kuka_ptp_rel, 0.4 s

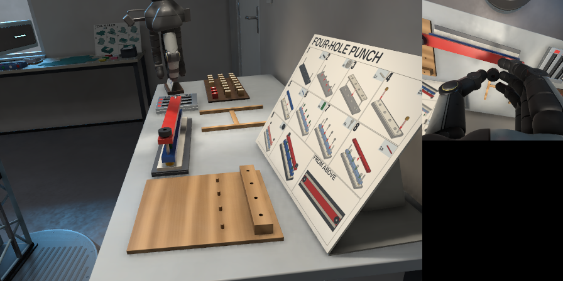R joints -4 32 3 120 -4 28 -97, 617 62 191, 1 -1 -100, -29 96 -1, 24, tips 0 -24 175, 30 19 177, 0 24 178, -30 18 176. Torso joints 590. Base. Camera 768 -801 360, -7 91 -40, 100 4 -8

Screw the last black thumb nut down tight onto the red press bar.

PTP_REL {A1 -0.57, A2 0.21, A3 7.19, A4 0.12, A5 -7.96, A6 0.44, A7 -17.18}
GRIP(9.7)
